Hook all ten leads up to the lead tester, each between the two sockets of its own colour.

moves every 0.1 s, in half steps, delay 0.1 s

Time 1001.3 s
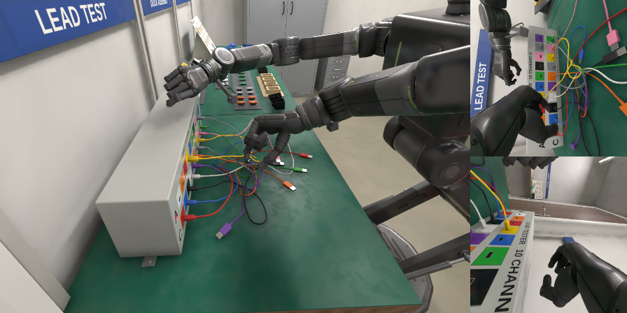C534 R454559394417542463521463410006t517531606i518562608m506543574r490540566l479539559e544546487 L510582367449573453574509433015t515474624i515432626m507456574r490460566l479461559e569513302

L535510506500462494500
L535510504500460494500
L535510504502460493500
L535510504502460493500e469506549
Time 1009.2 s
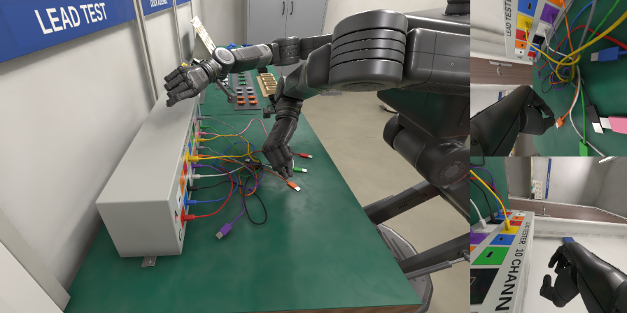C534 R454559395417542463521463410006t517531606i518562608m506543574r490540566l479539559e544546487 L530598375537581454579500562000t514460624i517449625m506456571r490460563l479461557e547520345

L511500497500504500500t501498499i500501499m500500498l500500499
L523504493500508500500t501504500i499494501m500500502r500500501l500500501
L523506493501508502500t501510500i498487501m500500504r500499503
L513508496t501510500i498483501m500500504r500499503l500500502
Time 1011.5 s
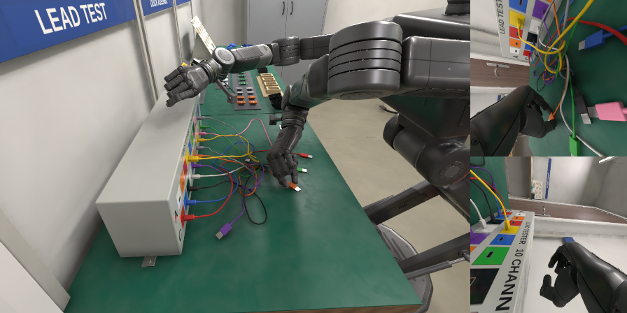C534 R454559395417542463521463410006t517531606i518562608m506543574r490540566l479539559e544547487 L533604374533581452581501558004t515466625i515437627m506456574r490460566l478461559e547523345

Lt501493498i502510497m500500498r500499498l501500499
Lm500500497r500500497l501500497
Lt501492498i502510497r500500497
Lm500500497r500500497l500500497
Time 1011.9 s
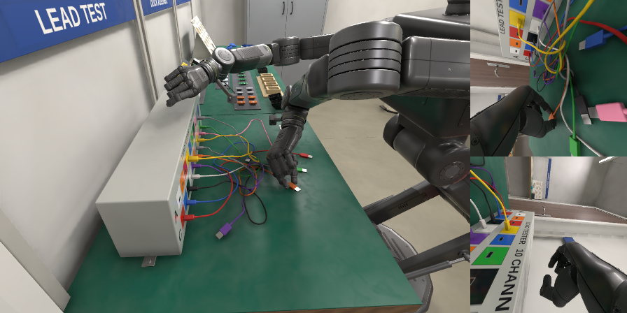C534 R454559395417542463521463410006t517531606i518562608m506543574r490540566l479539559e544547487 L533604374533581452581501558003t515465625i515438627m506456572r490460564l479461557e547524345

hold
Lm500500497r500499498l500499498
hold
Lm500500497r500499498l500499499
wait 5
L504500499
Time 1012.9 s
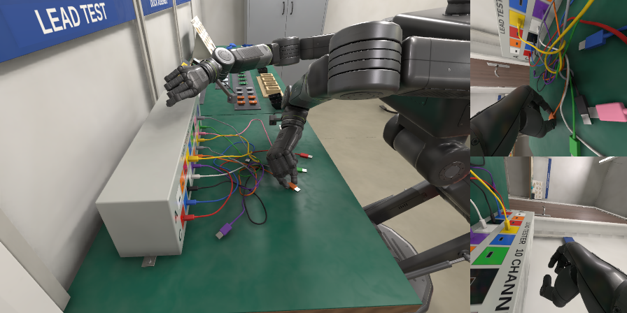C534 R454559395417542463521463410006t517531606i518562608m506543574r490540566l479539559e544547487 L533604374533581452581501558003t515465625i515438626m506456567r490459559l478460554e547524345

L501498498
L501494498
L501490498
L502486499t501494498i501508498
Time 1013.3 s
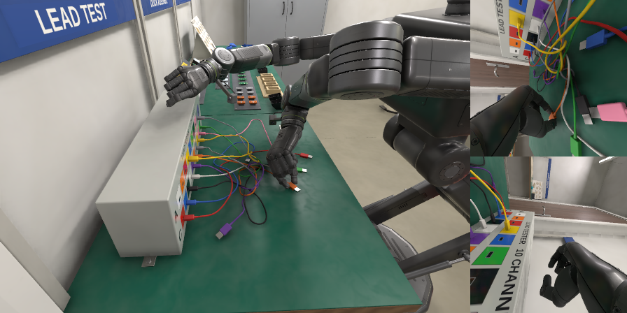C534 R454559395417542463521463410006t517531606i518562608m506543574r490540566l479539559e544547487 L533604374534581452581500558003t515465625i516439626m506456567r490459559l478460554e547523344

L502484499m500500501
L502484499r500500501l500500501
L502486499i500507498
hold
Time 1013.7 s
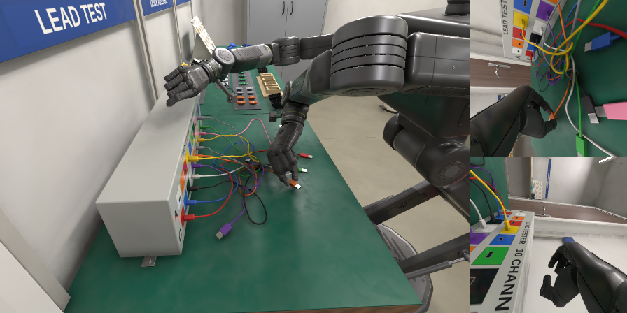C534 R454559395417542463521463410006t517531606i518562608m506543574r490540566l479539559e544546487 L533601374534581452581500558003t515466625i516440626m506456567r490459560l478460554e547522344

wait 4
L502498501t501489497i502510497
Lt501485496i502513496m500500498r499499498l501499498
L502498501i502514496m500500497
Lt501490497i502511496r500499497l500499498
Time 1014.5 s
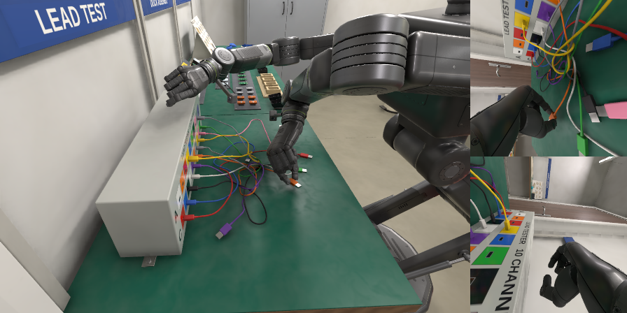C534 R454559395417542463521463410006t517531606i518562608m506543574r490540566l479539559e544546487 L533600374534581452581500558000t515462624i516443625m506456567r490458560l478460554e547521344

Lt501491497i502510496m500499498l500499498
Lt500503501i500498501m500501510r500502508l500502507
Lt499499501i499500501m500501510
hold
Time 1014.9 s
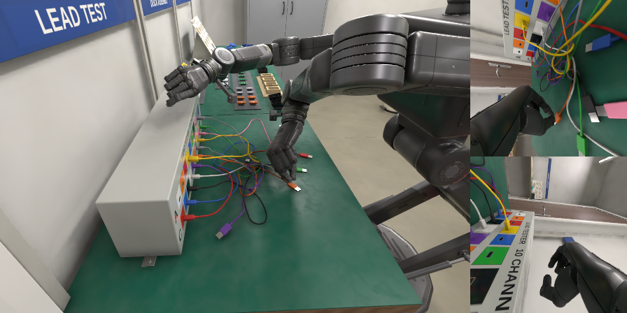C534 R454559395417542463521463410006t517531606i518562608m506543574r490540566l479539559e544546487 L533600374534581452581500558000t515459623i517447624m506456566r490459559l478459553e547521344

Li500503500
Lt501491497i501509497m500500499r500500499l501500499
Lt502482492i503519492m500500497r500500497l501500497
Lt501489496i502512496
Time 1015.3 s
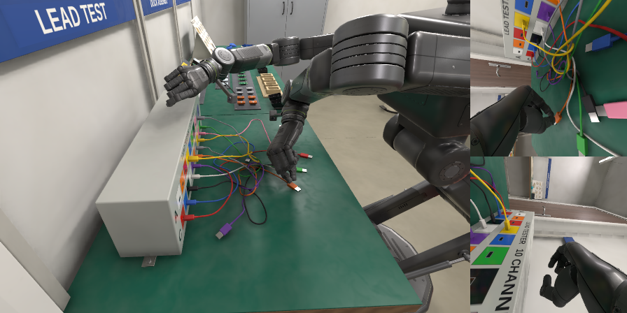C534 R454559395417542463521463410006t517531606i518562608m506543574r490540566l479539559e544546487 L533600374534581452581500558000t515458624i517448625m506456573r490460565l479461559e547521344

Lt501494498i500506498m500500497r500500498
L501498498500494500500t500500499i498502499m500500499
L503498497500490500500t500508500i499493500m500500502r500500502l500500502
L503500497500490500500t500513500i498487500m500500504
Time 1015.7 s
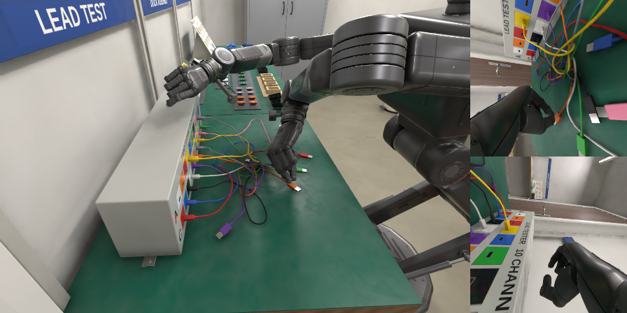C534 R454559395417542463521463410006t517531606i518562608m506543574r490540566l479539559e544546487 L533600374535581453580500560000t514459624i517447626m506456571r490460563l479461557e547521344

L501502498t500512500r500500502
L502502499r500500501l500500501
L502504499t500503500r500500501l500500501
L502504499
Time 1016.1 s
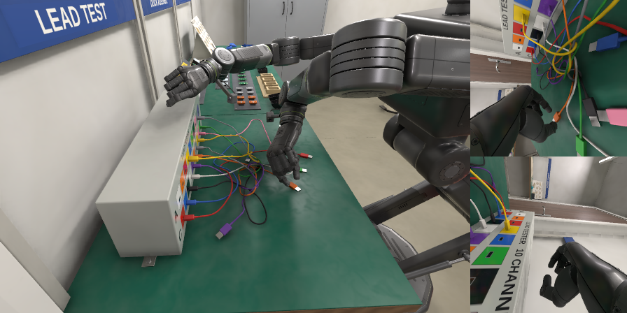C534 R454559395417542463521463410006t517531606i518562608m506543574r490540566l479539559e544546487 L533601374537581454578500563011t514471624i515435626m506456574r490460565l479461559e547522344

L502504499
L502508499
L502510499
L502510499
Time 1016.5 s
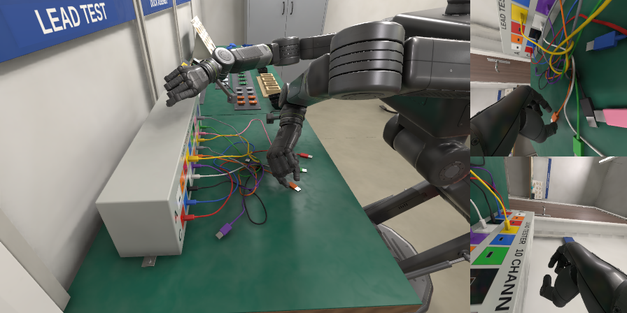C534 R454559395417542463521463410006t517531606i518562608m506543574r490540566l479539559e544546487 L533603373537581454578500563011t515472624i515435626m506456574r490460566l478461559e547523344

L502508499
hold
L502502499
hold
hold
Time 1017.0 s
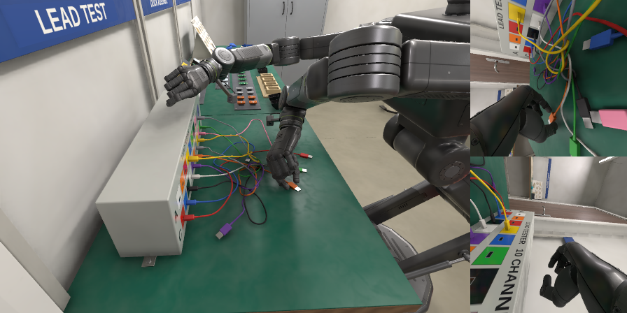C534 R454559395417542463521463410006t517531606i518562608m506543574r490540566l479539559e544546487 L533604374536581454578500563011t515472624i515435626m506456574r490460566l478461559e547525344

Lt501496500i501505500
hold
Li501506500
Lt500497500i501507499
Li501508499
